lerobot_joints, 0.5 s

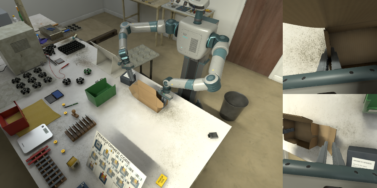R joints 78 63 -93 107 -83 61 -139, 565 -293 914, 6 40 -91, -2 -91 -41, 16. L joints 82 23 -112 105 64 -68 89, 571 68 809, 18 0 -98, -3 -100 0, 9. Torso joints 752. Base. Camera 1480 620 2015, -53 -47 -71, -65 76 -1
{"right_j1.pos": 78.5, "right_j2.pos": 62.7, "right_j3.pos": -92.7, "right_j4.pos": 106.6, "right_j5.pos": -82.6, "right_j6.pos": 60.6, "right_j7.pos": -139.1, "right_grip.pos": 13, "left_j1.pos": 81.7, "left_j2.pos": 22.9, "left_j3.pos": -111.7, "left_j4.pos": 105.1, "left_j5.pos": 63.7, "left_j6.pos": -67.8, "left_j7.pos": 89.2, "left_grip.pos": 7, "t1.pos": 751.9, "forward.pos": 0.0, "left.pos": 0.0, "turn_left.pos": 0.0}

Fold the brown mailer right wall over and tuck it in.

{"right_j1.pos": 68.0, "right_j2.pos": 57.8, "right_j3.pos": -92.9, "right_j4.pos": 92.1, "right_j5.pos": -72.2, "right_j6.pos": 52.5, "right_j7.pos": -157.4, "right_grip.pos": 0, "left_j1.pos": 81.6, "left_j2.pos": 22.8, "left_j3.pos": -111.7, "left_j4.pos": 104.6, "left_j5.pos": 64.1, "left_j6.pos": -67.7, "left_j7.pos": 88.9, "left_grip.pos": 0, "t1.pos": 751.0, "forward.pos": 0.0, "left.pos": 0.0, "turn_left.pos": 0.0}
